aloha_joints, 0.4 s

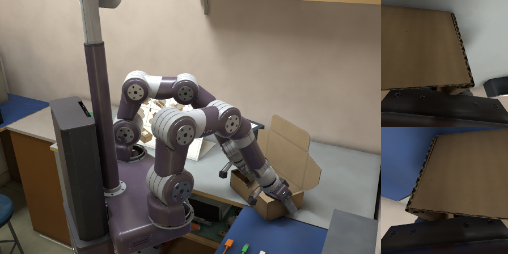R joints -10 7 77 66 -93 17 94, 515 -172 27, 53 -20 -82, -1 97 -24, 29. L joints -25 17 64 70 -83 22 99, 510 68 27, 53 17 -83, 0 98 20, 26. Torso joints 666. Camera -271 -989 874, 40 81 -44, 90 -44 -1
[-0.442, 0.294, 1.118, 1.225, -1.444, 0.388, 1.723, 0.28, -0.175, 0.122, 1.345, 1.158, -1.628, 0.290, 1.641, 0.31, 0.666]

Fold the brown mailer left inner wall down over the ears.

[-0.465, 0.375, 0.838, 1.368, -1.139, 0.487, 1.425, 0.59, -0.177, 0.246, 0.938, 1.439, -1.345, 0.295, 1.368, 0.53, 0.665]
